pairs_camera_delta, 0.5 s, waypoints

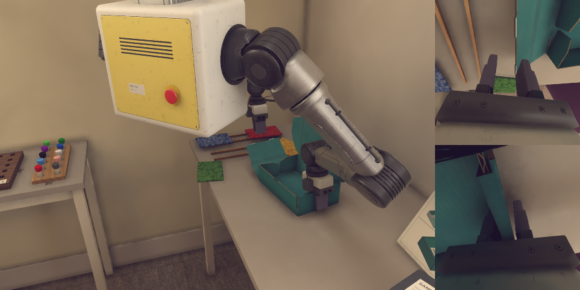R 327 187 1260, 12 95 29, 39 22 -89, 21. L 165 -62 1530, 12 94 31, 15 29 -94, 32. Base. Camera 1565, -6 -90 -44

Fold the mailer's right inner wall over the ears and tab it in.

R: position x=+0 y=+2 z=+1 rotation rx=-0.1 ry=-0.2 rz=-0.1 grip=-1 | L: position x=-3 y=+43 z=+35 rotation rx=-4.8 ry=-13.3 rz=-5.5 grip=-2 | base forward=+0 left=+0 turn_left=+0.0
